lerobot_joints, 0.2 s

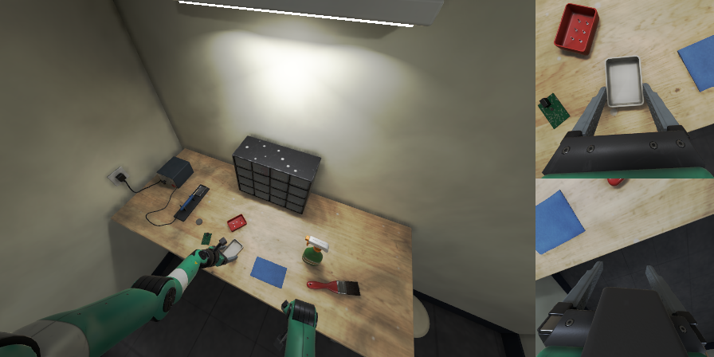R joints -34 42 13 0 -55 34, 335 24 102, 0 0 -100, 0 -100 0, 80. L joints 45 15 27 -135 23 -73, 295 396 18, 49 10 -87, 19 -98 0, 64. Torso joints 593. Base. Camera 249 58 943, 40 48 -78, 77 -64 0
{"right_j1.pos": -33.7, "right_j2.pos": 42.4, "right_j3.pos": 12.7, "right_j4.pos": 0.0, "right_j5.pos": -55.1, "right_j6.pos": 33.7, "right_grip.pos": 100, "left_j1.pos": 44.5, "left_j2.pos": 15.1, "left_j3.pos": 27.4, "left_j4.pos": -135.1, "left_j5.pos": 22.9, "left_j6.pos": -72.5, "left_grip.pos": 80, "t1.pos": 592.6, "forward.pos": 0.0, "left.pos": 0.0, "turn_left.pos": 0.0}

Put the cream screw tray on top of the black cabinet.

{"right_j1.pos": -33.7, "right_j2.pos": 42.5, "right_j3.pos": 12.6, "right_j4.pos": 0.0, "right_j5.pos": -55.0, "right_j6.pos": 33.7, "right_grip.pos": 100, "left_j1.pos": 44.5, "left_j2.pos": 11.4, "left_j3.pos": 36.8, "left_j4.pos": -143.1, "left_j5.pos": 27.2, "left_j6.pos": -63.7, "left_grip.pos": 74, "t1.pos": 592.6, "forward.pos": -0.1, "left.pos": -0.2, "turn_left.pos": 0.0}
